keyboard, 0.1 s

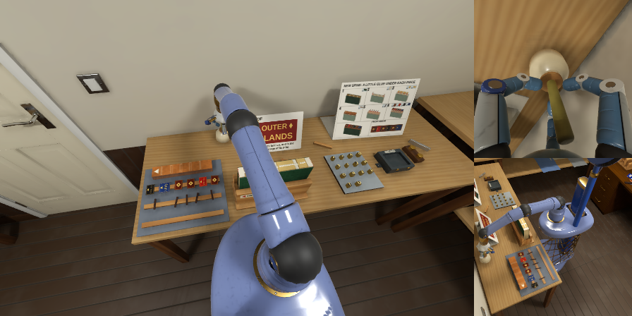R -76 716 726, -6 98 17, -16 -18 97, 37, tips 0 -27 133, 23 13 132, -23 13 132. Base. Head -10 54. Camera 1596, 0 81 59, 100 0 0

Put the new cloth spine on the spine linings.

> r4 thumb 0 -1 0 index 1 1 0 middle -1 1 0
